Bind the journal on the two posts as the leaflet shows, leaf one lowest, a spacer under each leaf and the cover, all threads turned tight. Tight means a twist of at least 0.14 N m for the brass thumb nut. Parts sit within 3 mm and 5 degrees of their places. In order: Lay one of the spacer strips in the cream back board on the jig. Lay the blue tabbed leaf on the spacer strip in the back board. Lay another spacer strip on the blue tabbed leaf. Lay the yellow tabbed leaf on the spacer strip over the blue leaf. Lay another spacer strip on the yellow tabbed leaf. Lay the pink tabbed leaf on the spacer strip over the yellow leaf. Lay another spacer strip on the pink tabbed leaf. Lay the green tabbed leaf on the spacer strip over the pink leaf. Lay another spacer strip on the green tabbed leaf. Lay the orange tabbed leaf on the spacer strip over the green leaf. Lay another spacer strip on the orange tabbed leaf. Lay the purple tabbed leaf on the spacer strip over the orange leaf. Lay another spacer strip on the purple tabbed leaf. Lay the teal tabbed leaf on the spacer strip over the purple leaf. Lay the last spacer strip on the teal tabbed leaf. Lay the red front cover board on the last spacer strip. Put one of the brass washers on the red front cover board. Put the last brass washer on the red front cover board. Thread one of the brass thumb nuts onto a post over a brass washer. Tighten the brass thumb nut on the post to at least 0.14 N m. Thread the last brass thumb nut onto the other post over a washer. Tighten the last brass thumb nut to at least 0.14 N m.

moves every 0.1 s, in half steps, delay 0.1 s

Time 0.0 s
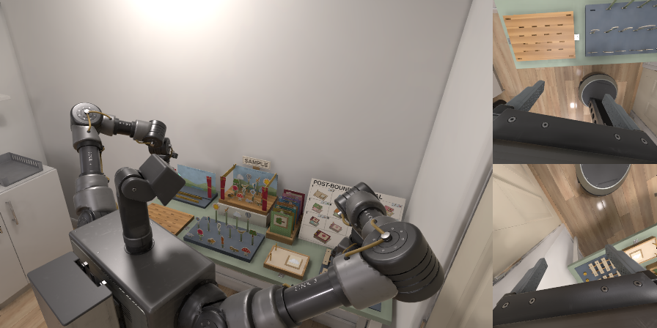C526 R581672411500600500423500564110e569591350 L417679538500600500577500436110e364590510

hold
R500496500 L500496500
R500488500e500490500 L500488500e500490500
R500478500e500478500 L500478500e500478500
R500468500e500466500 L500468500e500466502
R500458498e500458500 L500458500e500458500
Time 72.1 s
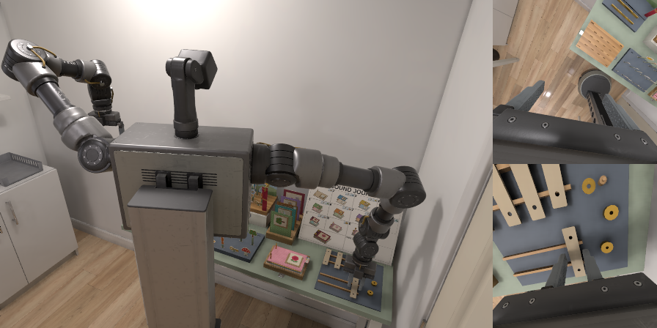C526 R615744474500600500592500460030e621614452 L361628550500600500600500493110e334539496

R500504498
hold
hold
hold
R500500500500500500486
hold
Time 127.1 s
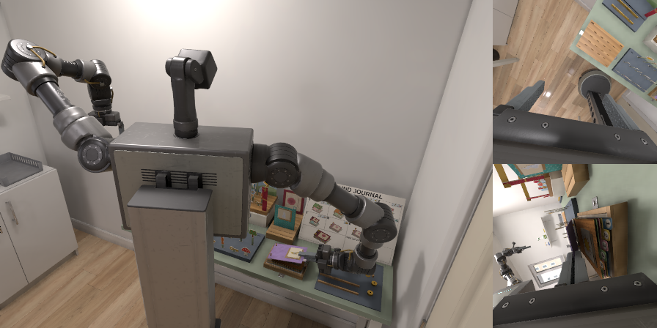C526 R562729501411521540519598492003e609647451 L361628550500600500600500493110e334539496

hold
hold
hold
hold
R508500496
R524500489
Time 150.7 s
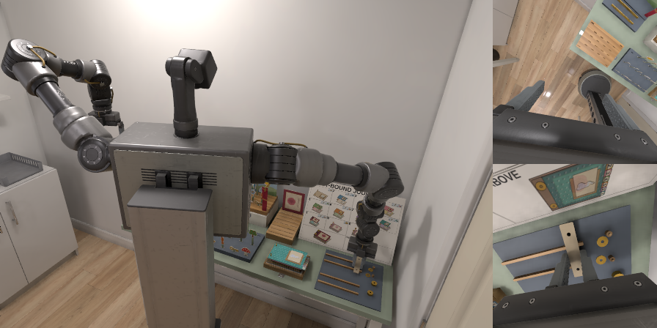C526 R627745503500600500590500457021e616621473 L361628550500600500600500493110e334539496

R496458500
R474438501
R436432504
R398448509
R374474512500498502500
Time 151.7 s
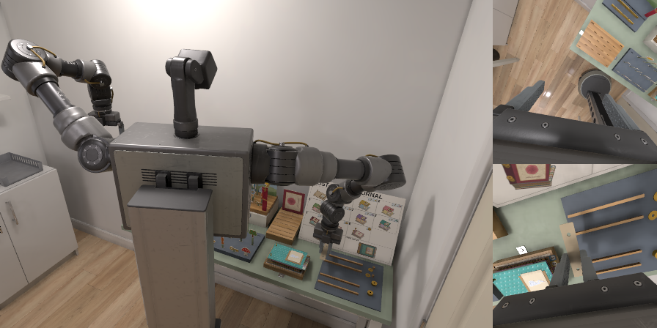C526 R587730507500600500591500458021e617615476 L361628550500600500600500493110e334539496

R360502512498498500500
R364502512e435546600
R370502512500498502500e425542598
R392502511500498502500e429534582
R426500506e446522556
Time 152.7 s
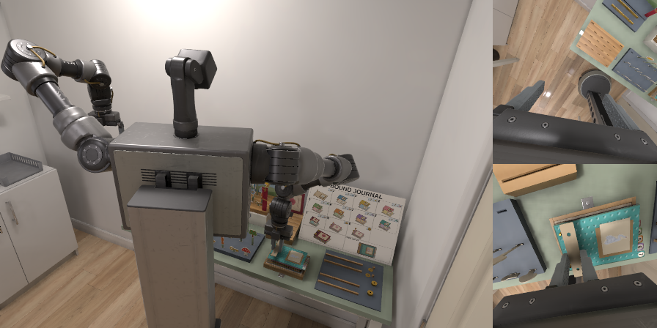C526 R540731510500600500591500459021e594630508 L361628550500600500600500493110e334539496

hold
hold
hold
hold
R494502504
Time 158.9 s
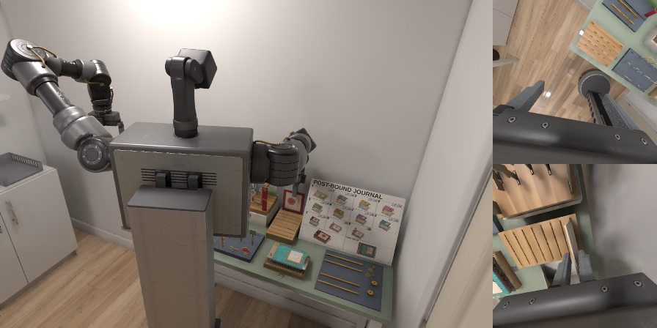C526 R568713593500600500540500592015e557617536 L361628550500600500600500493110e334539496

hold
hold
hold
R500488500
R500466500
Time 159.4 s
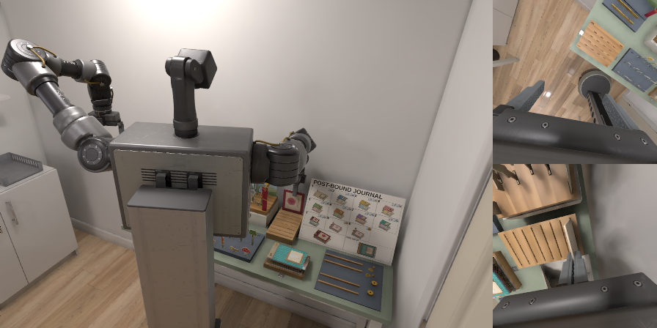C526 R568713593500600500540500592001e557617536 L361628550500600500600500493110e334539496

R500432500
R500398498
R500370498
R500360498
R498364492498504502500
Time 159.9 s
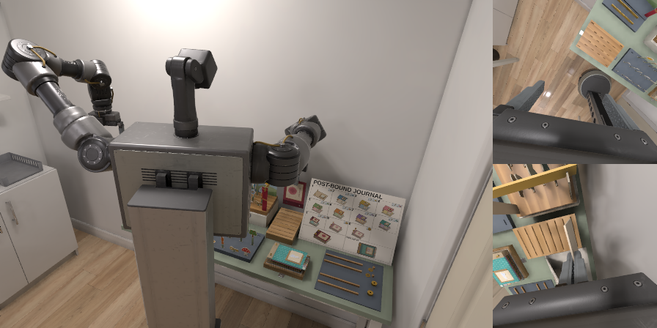C526 R568693593500600500540500592001e566600535 L361628550500600500600500493110e334539496

R497374484494508506500
R493408460488520514500
R492460432479534523500e547472469
R491500408473544529500e563490460
R491512398471548531500e582506447
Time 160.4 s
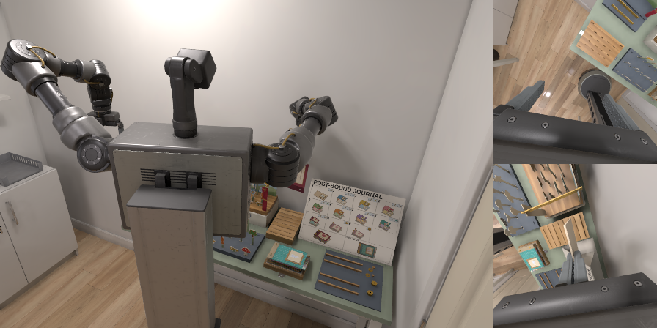C526 R567667586491599494552510585001e574583530 L361628550500600500600500493110e334539496

R491516392471548533500e588514437
R492516390473548533500e594526423
R490522384473548533500
R490526384473548535500
R496538386475548537500
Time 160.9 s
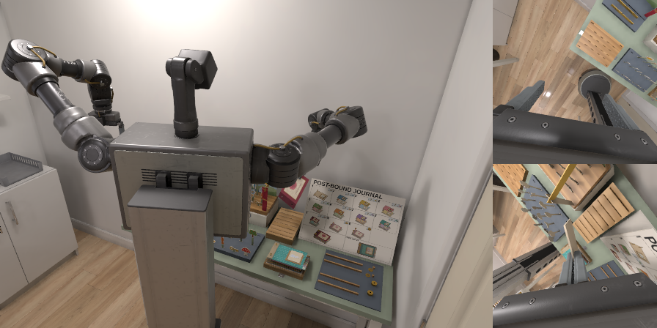C526 R565671558459589481574545551001e598587512 L361628550500600500600500493110e334539496

R501550390481548541500
R505566394487546544500
R509576400493546546500
R509586408497544544500
R507590416501542544500
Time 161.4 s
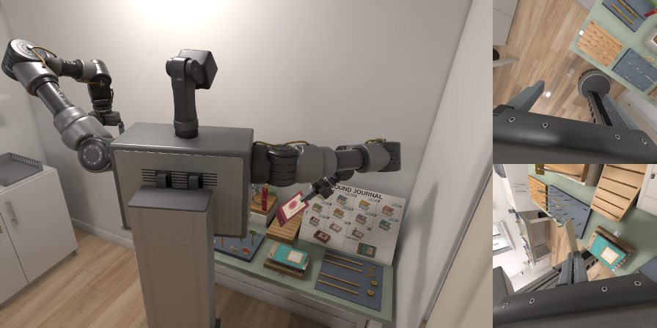C526 R565685531425565493564576513001e617605479 L361628550500600500600500493110e334539496

R504586424503540542500
R502578432503536536500
R500572436501532532500
R496572442501530530500
R492578442503528528500
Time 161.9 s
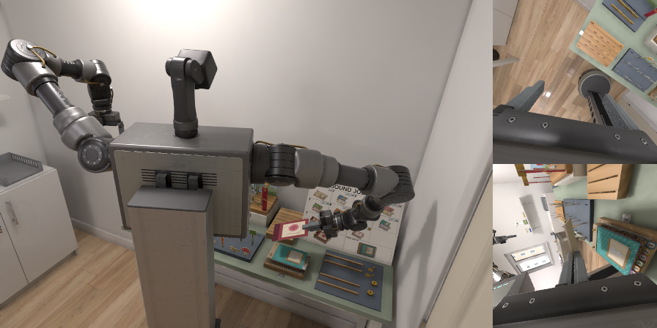C526 R565706513409536521536593496001e619620461 L361628550500600500600500493110e334539496

R488580446503526526500
R489568458503520518500
R495550472502512510500
R496530486502506504500
R496516494
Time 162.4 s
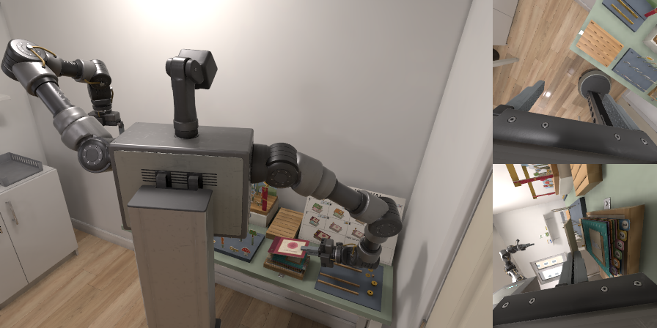C526 R564723502410518539517598493001e611643451 L361628549500600500600500493110e334539496

hold
hold
hold
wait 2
R500502498
R500506496
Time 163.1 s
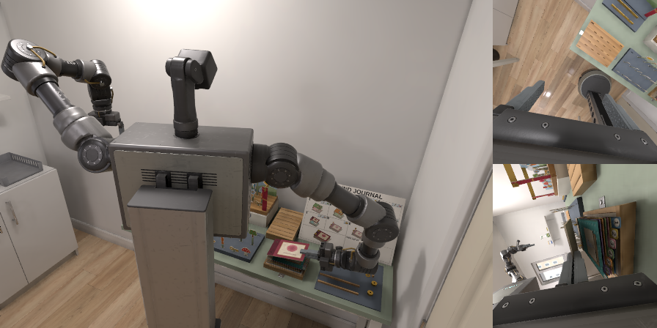C526 R563725501410518540516598493001e610646450 L361628550500600500600500493110e334539496

R498506496500500502500
R498506498
R500506500
R500508500
R500510500
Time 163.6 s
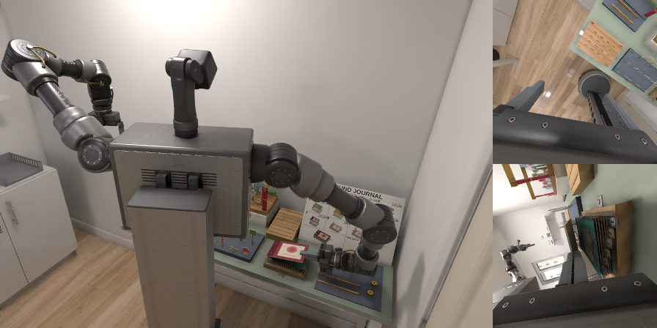C526 R563727501410517540516599493001e608648450 L361628550500600500600500493110e334539496

R500510500
R500506500500500498500
hold
hold
hold
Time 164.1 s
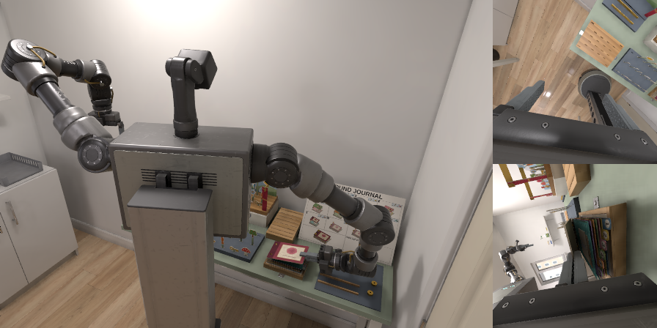C526 R563728501410518540516598493001e608649450 L361628550500600500600500493110e334539496

hold
R500500500500500500520
hold
hold
hold
R508498496
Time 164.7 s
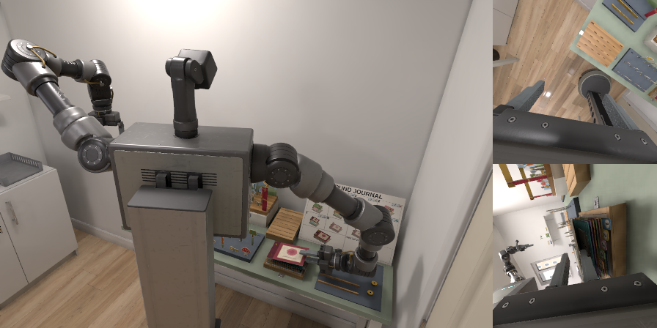C526 R563728501410518540516598493021e607649450 L361628550500600500600500493110e334539496

R522498489
R539498483498502500507
R547500481498502498500
R554502486490506492500
R566504498479512481500
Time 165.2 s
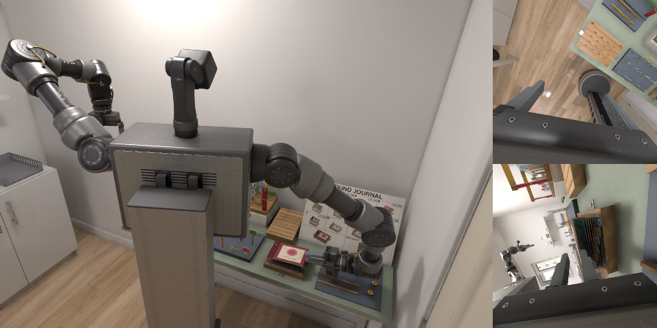C526 R570728498410519540517598492028e608649447 L361628550500600500600500493110e334539496

R578506506469520471500
R582508511465524465500
R586508509461524463500
R590508507461524463500
R592508503461524463500
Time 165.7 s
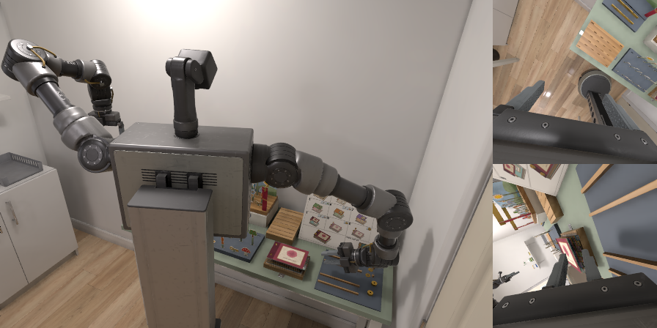C526 R590730499426551545536586463028e617631449 L361628550500600500600500493110e334539496

R590512503459526463500
R590512503459526463500
R590516503459524463500
R592516503461524463500
R590516503461524463500
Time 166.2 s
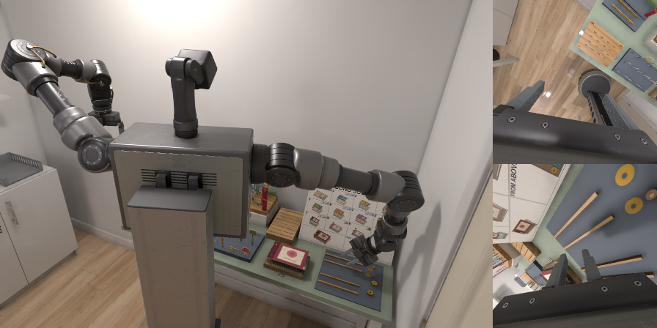C526 R614733500459585534547551428028e621617451 L361628550500600500600500493110e334539496

R592516501461524463500
R590514501459524465500
R576512502465522469500
R556508504475516475500
R534504501485510483500
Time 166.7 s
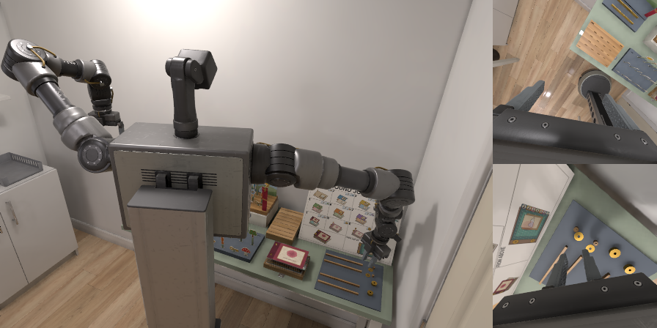C526 R637737500493599507539509408028e619620460 L361628550500600500600500493110e334539496

hold
hold
R498502502500500500500
R500502502
hold
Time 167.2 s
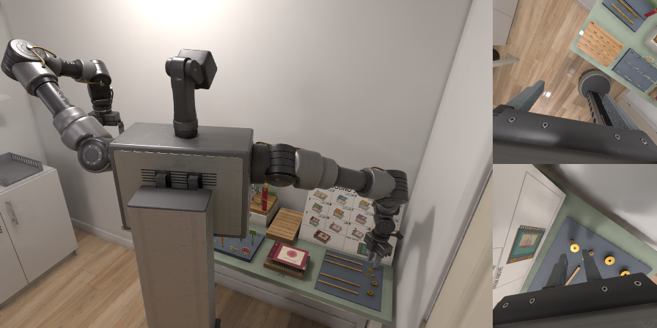C526 R641737500500600500535500406028e618622464 L361628549500600500600500493110e334539496

hold
hold
hold
R500516500
R500534500
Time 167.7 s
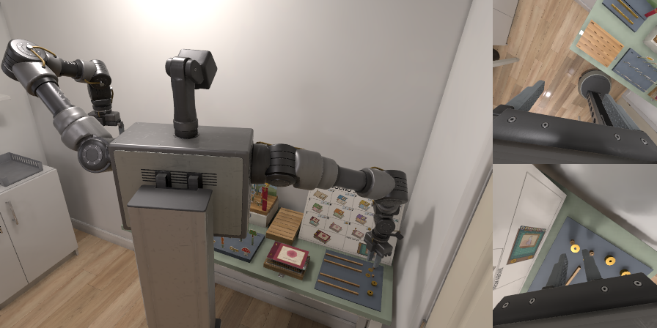C526 R641738500500600500535500406028e618622464 L361628550500600500600500493110e334539496

R500542500
R502538500
R502526500
R500514500
hold
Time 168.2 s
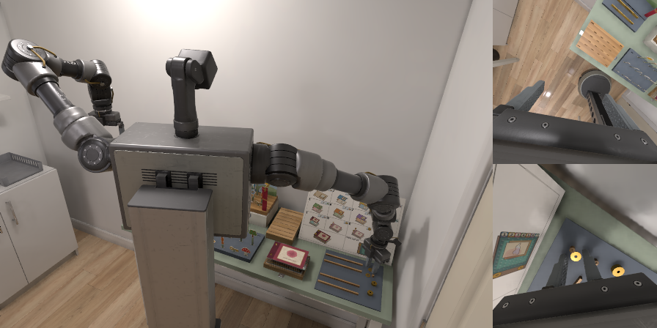C526 R641747501500600500535500406028e615630468 L361628550500600500600500493110e334539496

hold
hold
hold
R500502500500500500487
hold
hold
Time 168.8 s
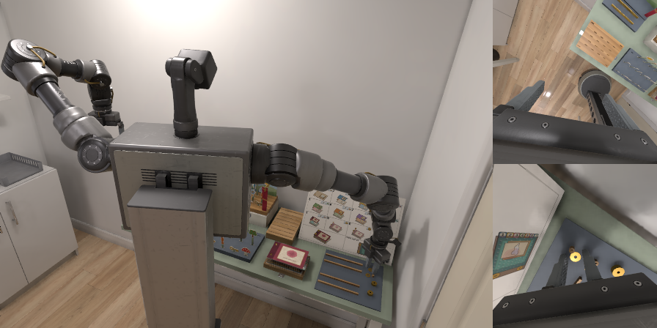C526 R641747500500600500535500406022e615630468 L361628550500600500600500493110e334539496

hold
R500500500
R500500500500500500496e502494506
R500486500
R500462500
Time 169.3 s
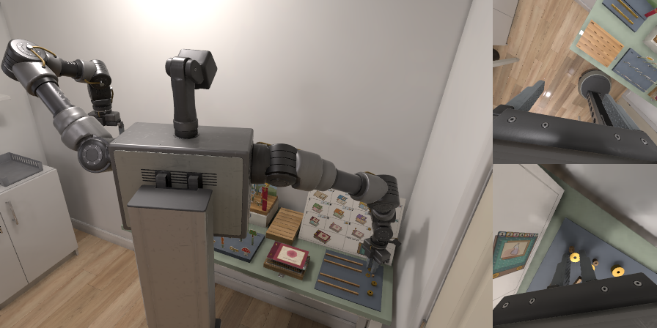C526 R641746500500600500535500406018e615630468 L361628550500600500600500493110e334539496

R488434500500498500500
R464416505500492500500
R432426512500484502500
R399458519500478502500
R377486526498474502500
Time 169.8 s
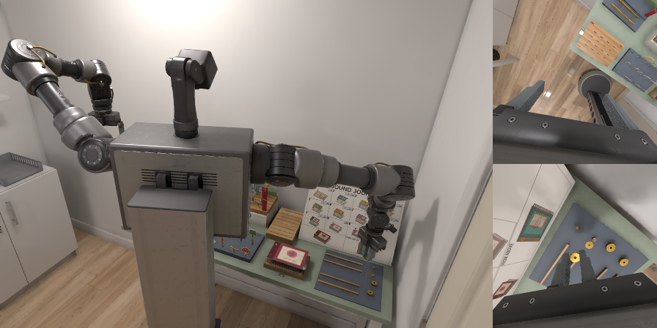C526 R631730502500600501542501409018e620616461 L361628549500600500600500493110e334539496

R371498526498472500500
R371502526500470500500
R371502524500470502500
R369502524500470502500
R371502524500472500500e478534557
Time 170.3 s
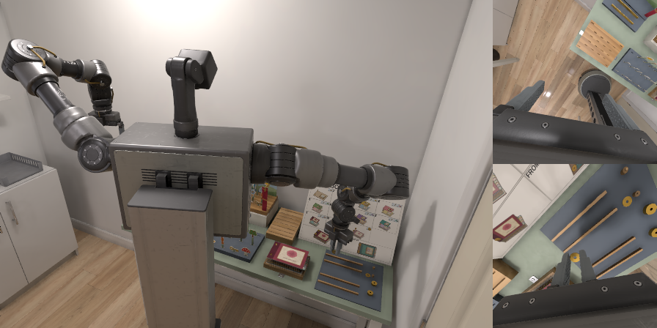C526 R598729508500600500564500423018e619619465 L361628550500600500600500493110e334539496

R371502524500472500500e472536567
R373502526500470500500
R371502524498470500500
R371502524498472500500
R375500524500472500500
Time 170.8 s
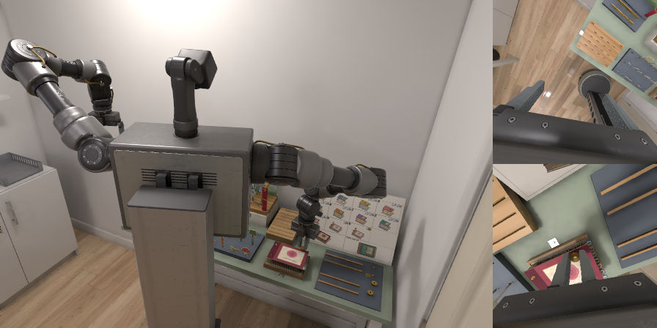C526 R565730514500600500582500443018e611629482 L361628550500600500600500493110e334539496

R385500522500474500500
R405500517500478502500
R434502512500486500500
R464502507500492500500
R484500501
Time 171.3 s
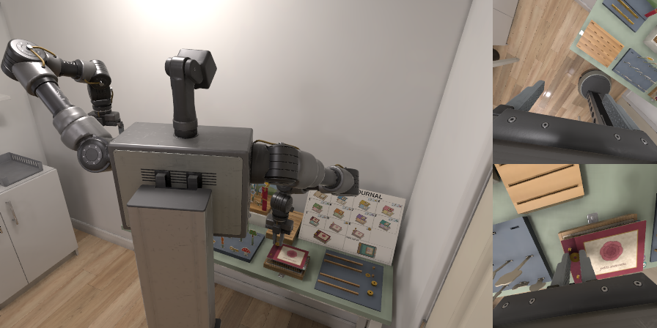C526 R540730519500600500591500459018e595639500 L361628550500600500600500493110e334539496

R494500500
hold
hold
hold
hold
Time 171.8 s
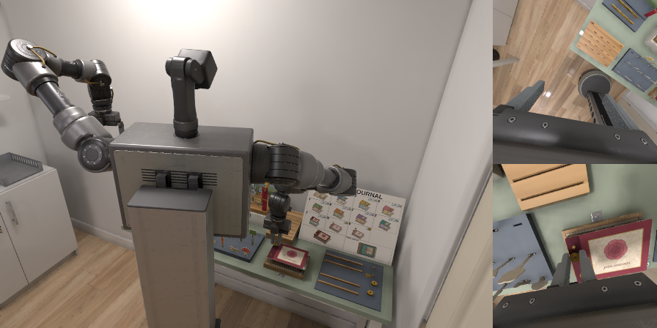C526 R539730519500600500591500460018e594640502 L361628550500600500600500493110e334539496

hold
hold
R504500506
R506502512
R505504516
R506504514e500494506
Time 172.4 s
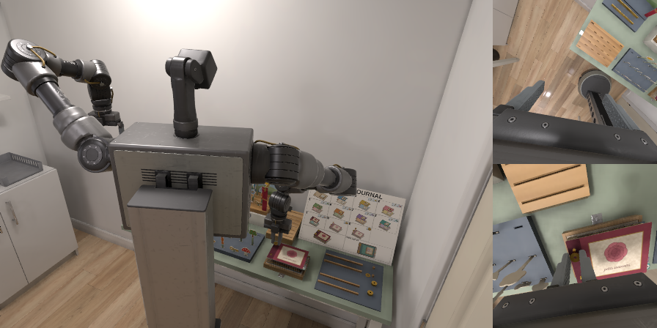C526 R540730521500600500591500460018e594640502 L361628550500600500600500493110e334539496

R504502508
R502504504
R502506500
R500506500
R500508500
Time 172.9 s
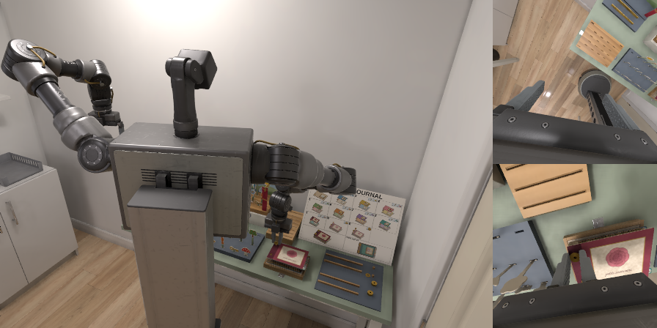C526 R541732522500600500591500460018e593639502 L361628550500600500600500493110e334539496

R500508500
R500508498
R500508498
hold
hold
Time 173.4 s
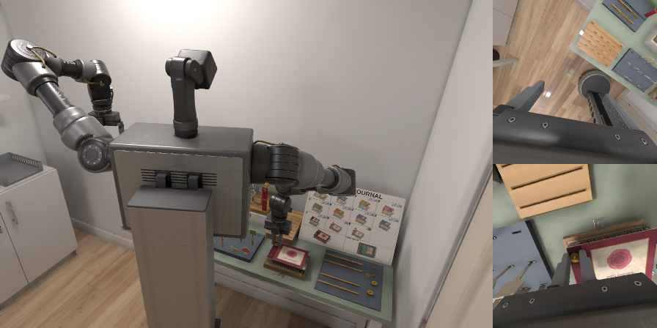C526 R541734522500600500591500460018e593641502 L361628550500600500600500493110e334539496

hold
R500500502500500500510
hold
hold
hold
R502488498
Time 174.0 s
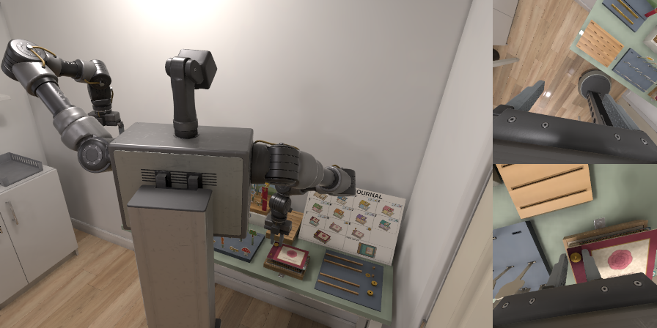C526 R540734522500600500591500460028e593641502 L361628550500600500600500493110e334539496

R506470496500502500500
R530466491500510500500
R573478478500524500500
R609492465500536500500
R625500460500542500500
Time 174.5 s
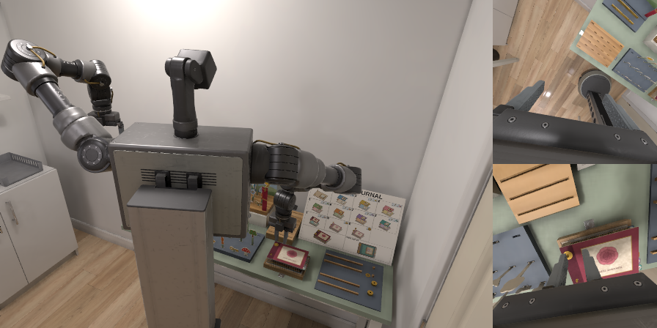C526 R547728521500600500588500452028e599636497 L361628550500600500600500493110e334539496

R631504458500544500500
R629504460500544500500
R629504460500542500500
R627504462502542500500
R627502462502542500500
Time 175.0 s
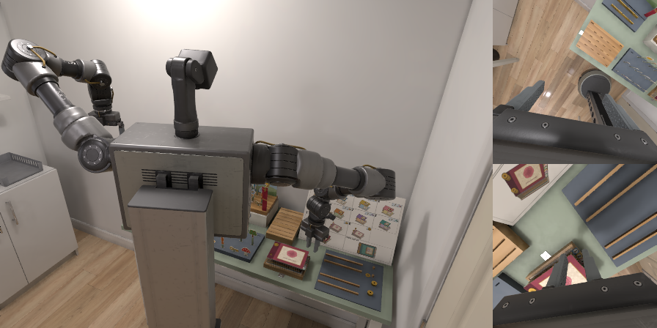C526 R578729511500600500566500425028e615625473 L361628549500600500600500493110e334539496

R629502460500544500500
R629504460500544500500
R629504460500542500500
R623512460500536500500
R611526462500526500500
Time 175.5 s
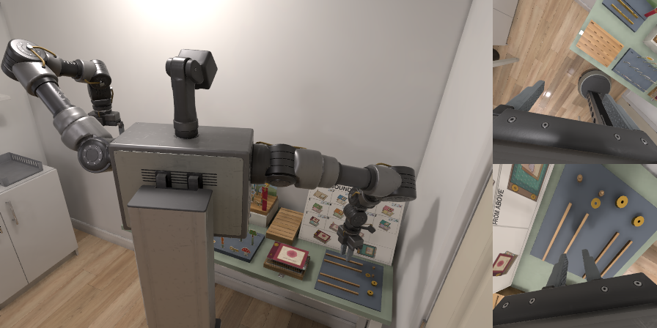C526 R615730500500600500529500404028e621616458 L361628549500600500600500493110e334539496

R589534465500516498500
R561532476e496514510
R532522485
R512508496
hold
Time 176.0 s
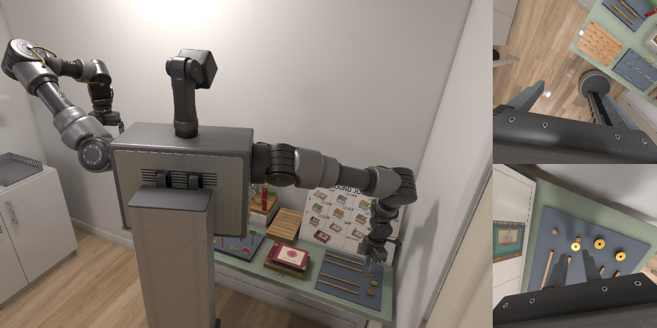C526 R635737493500600500516500401028e620618458 L361628550500600500600500493110e334539496

hold
hold
hold
hold
R500518500
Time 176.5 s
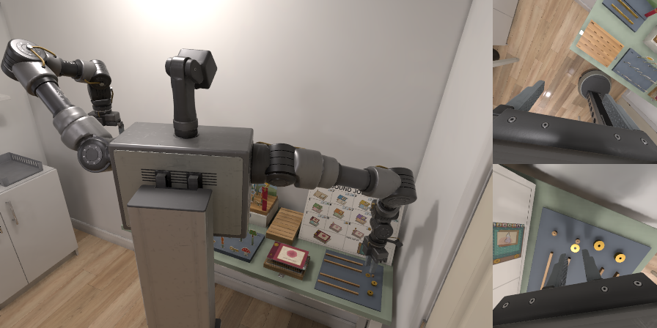C526 R635737493500600500516500401028e620618458 L361628550500600500600500493110e334539496

R500534500
R498542500
R500538498
R500526500
R500514498
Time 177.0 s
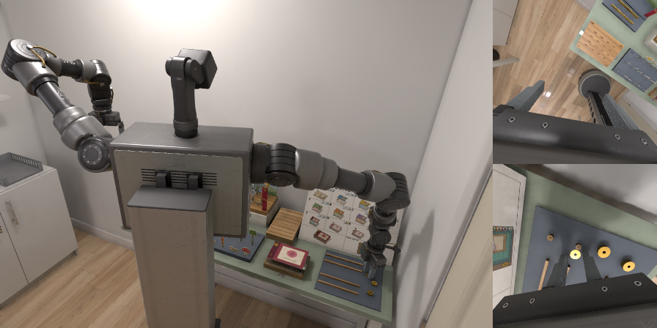C526 R635746493500600500516500401028e618624461 L361628550500600500600500493110e334539496

hold
hold
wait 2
R500502500500500500487
hold
hold
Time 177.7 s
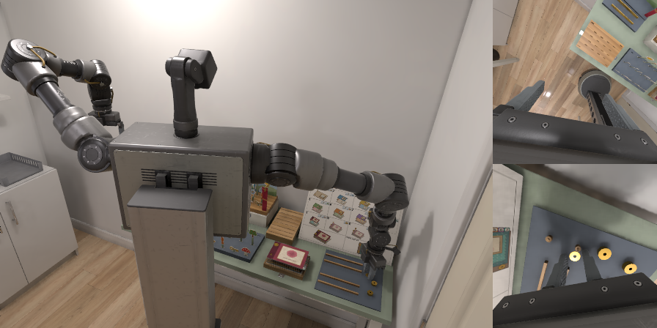C526 R635747492500600500516500401028e618625461 L361628550500600500600500493110e334539496

hold
R500500502
R500500502500500500496
R500486500
R500462500
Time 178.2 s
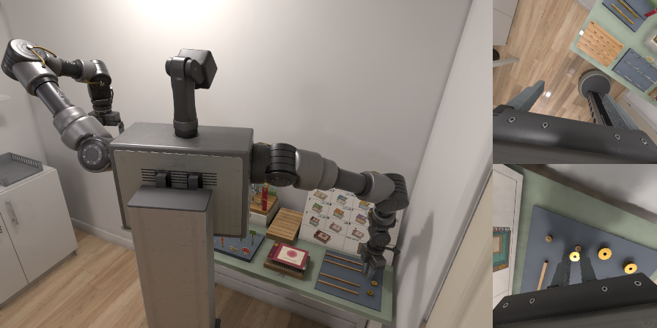C526 R635746492500600500516500401018e618625462 L361628550500600500600500493110e334539496

R488434502500498500500
R464414503500490500500
R432426506500480502500
R398458511500472502500
R376488512498466502500
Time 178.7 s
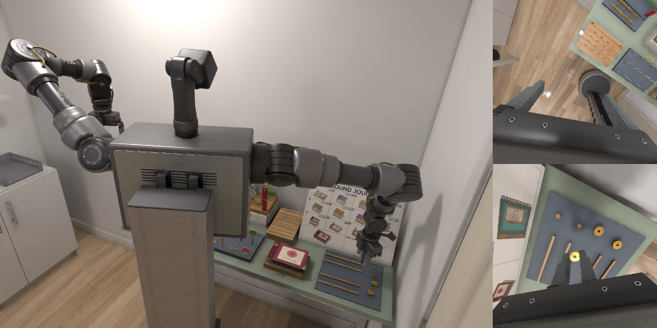C526 R628731493500600501523500403018e621613455 L361628549500600500600500493110e334539496

R369500516498464500500
R369502516500464500500
R371502514500464502500
R368502512500464502500e486538548
R369502514500464500500e480546561
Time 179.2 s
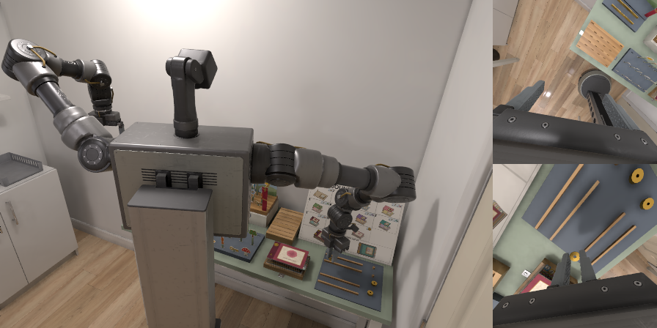C526 R592730497500600500555500416018e620617459 L361628550500600500600500493110e334539496

R369500516500464500500e472554569
R369502516498464500500e461562579
R371502514498464500500e449564588
R367502514500464500500e437566598
R373502514500466500500
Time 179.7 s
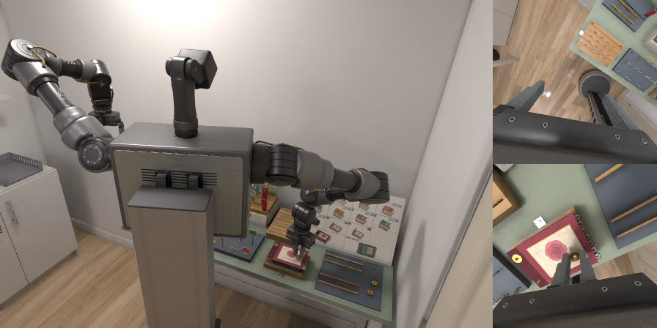C526 R558730500500600500579500438018e611631478 L361628550500600500600500493110e334539496

R380502512500466500500
R404500511500474500500e423532592
R434500506500482500500e442506576
R464500505500490500500e464494551
R484500499e481492527
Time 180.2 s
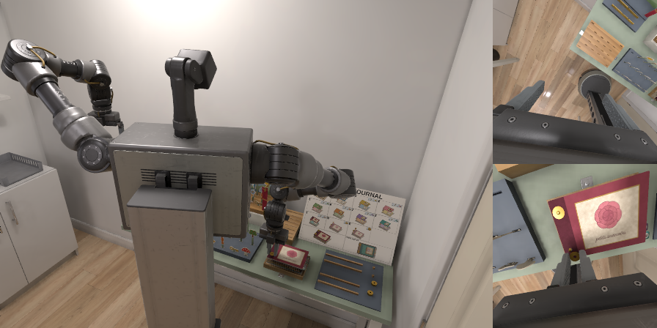C526 R533730503500600500591500458018e593642501 L361628550500600500600500493110e334539496

R494500498498498502500e492494512
Re498496504
R500500500500500500500
hold
hold
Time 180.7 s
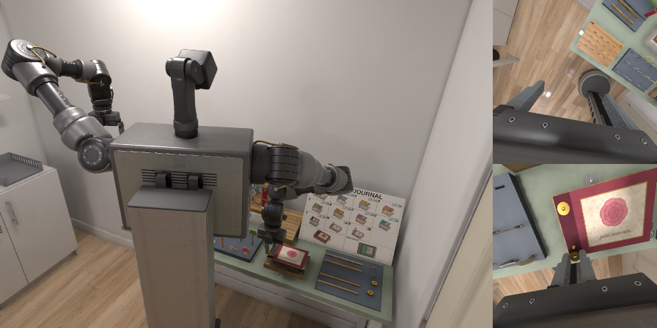C526 R532730503500600500592500460018e590641505 L361628550500600500600500493110e334539496

hold
hold
R504504508
R507506516
R507506516
R506504510
